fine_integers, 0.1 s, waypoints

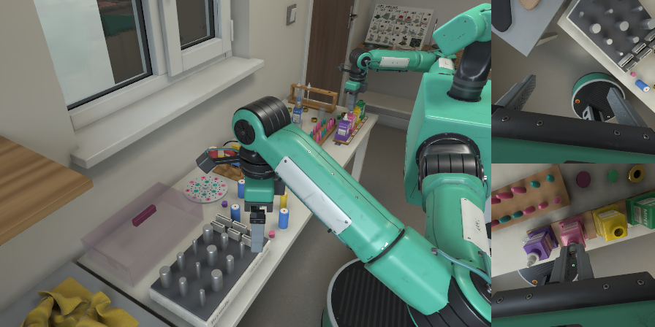R 357 -449 125, 0 1 -100, -31 -95 -1, 11. L 420 555 315, 1 2 -100, 35 -94 -1, 110. Base. Camera 255 1016 783, 31 -77 -56, -93 -38 0
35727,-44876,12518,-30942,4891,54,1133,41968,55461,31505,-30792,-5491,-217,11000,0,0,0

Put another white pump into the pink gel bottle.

35771,-44874,11437,-30882,4908,-92,845,41971,55450,31483,-30862,-5505,-230,11000,-11,29,-4
